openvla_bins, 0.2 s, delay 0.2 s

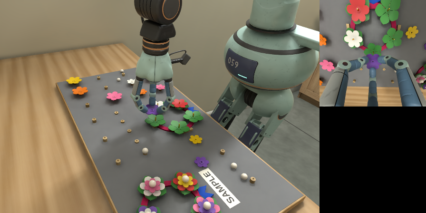R -19 -3 634, -6 83 56, 2 56 -83, 26, tips 0 -19 147, 19 11 147, -19 11 147. Base. Camera 437, 5 -83 -56

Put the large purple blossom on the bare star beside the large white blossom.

128 128 128 128 128 128 20 128 128 128 128 128 128 128 128 128 128 128 128
